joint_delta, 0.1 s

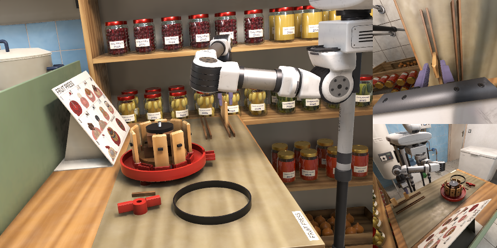R joints -6 98 77 115 77 98 159, 507 -341 112, 0 0 -100, 100 1 0, 28. Torso joints 620. Base. Camera 669 1052 432, 0 -96 -27, -100 2 -8

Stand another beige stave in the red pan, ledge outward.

R500500500500500500500472 B500500500
